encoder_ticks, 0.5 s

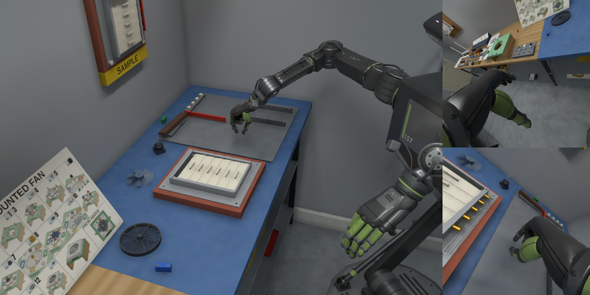R joints 106 86 -117 103 53 -62 72, 454 -527 889, 2 2 -100, 74 -68 0, 6, tips 14 32 124, 15 62 125, 6 44 71, -10 41 64, -22 39 57. L joints 95 66 -71 124 74 -89 57, 441 250 1060, 0 0 -100, -100 0 0, 96, tips 15 12 123, 21 -106 124, 4 -106 125, -13 -107 122, -28 -104 102. Torso joints 381. Base. Camera 930 761 1744, -24 -79 -56, -95 31 -3
3250,3027,720,3218,2655,1347,2870,6,14,32,124,15,62,125,6,44,71,-10,41,64,-22,39,57,3133,2794,1239,3462,2889,1039,2694,96,15,12,123,21,-106,124,4,-106,125,-13,-107,122,-28,-104,102,381,0,0,2048

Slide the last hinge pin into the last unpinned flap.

3329,3205,694,3156,2692,1425,2613,6,14,33,124,15,61,125,6,44,74,-10,41,66,-21,39,59,3131,2794,1238,3463,2887,1040,2694,96,15,12,123,21,-106,124,4,-106,125,-13,-107,122,-28,-104,102,382,0,0,2048
